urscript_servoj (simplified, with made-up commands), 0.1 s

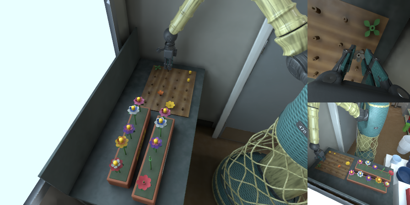R joints 148 44 -34 103 -23 -27 -4, 497 -743 75, 1 0 -100, -46 -89 -1, 27. Torso joints 638. Base. Camera 808 222 912, -13 -62 -78, -97 22 -2
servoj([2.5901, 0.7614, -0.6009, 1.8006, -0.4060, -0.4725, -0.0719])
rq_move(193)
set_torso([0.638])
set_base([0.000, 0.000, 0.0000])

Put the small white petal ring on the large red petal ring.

servoj([2.6109, 0.6801, -0.5801, 1.8622, -0.3792, -0.4789, -0.0286])
rq_move(199)
set_base([0.000, 0.000, -0.0002])
